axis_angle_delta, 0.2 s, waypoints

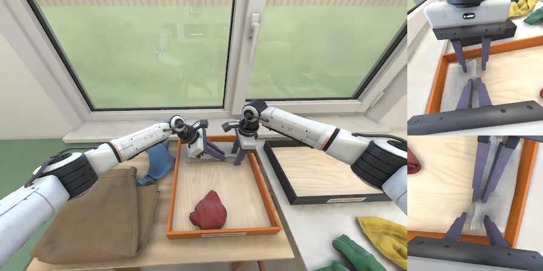R 584 -143 26, 10 8 -99, 99 4 11, 54. L 583 -79 36, 7 -70 -71, -100 -5 -5, 14. Base. Head 0 41. Camera 153 0 530, 75 0 -66, 0 -100 0

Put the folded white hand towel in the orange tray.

right position: 0.0 0.0 -0.1; rotation: -0.34 0.94 0.01 0.8; gripper: 5.4
left position: -0.1 2.8 -0.4; rotation: 0.13 0.98 0.12 0.3; gripper: 1.5
base: 0.0 0.0 0.0
